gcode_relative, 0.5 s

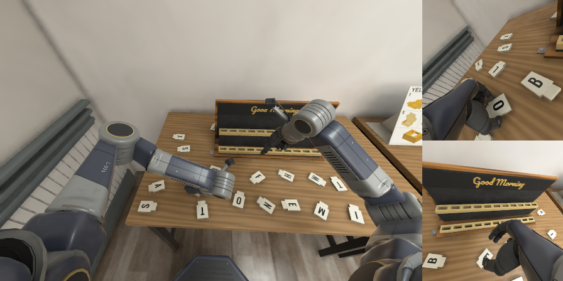R 496 -188 983, -5 39 -92, 81 -53 -26, 42, tips 15 18 125, 23 75 126, 7 75 125, -10 40 66, -21 39 60. L 405 63 814, 6 -3 -100, -53 -85 0, 22, tips 15 -22 124, 16 -73 125, 6 -44 69, -10 -40 62, -21 -39 55. Base. Camera 114 3 1419, 69 3 -72, 4 -100 0

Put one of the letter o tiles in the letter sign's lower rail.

T1 G91 G1 X7.7 Y57.4 Z13.7 A15.3 B22.7 C-19.4 S42.1
T2 G91 G1 X15.5 Y-11.1 Z54.3 A-1.4 B-2.3 C-7.1 S7.3
T2 M100 (middle) 0.0 -0.1 -3.4
T2 M100 (ring) 0.3 -0.8 -4.1
T2 M100 (little) -1.0 -1.3 -3.3
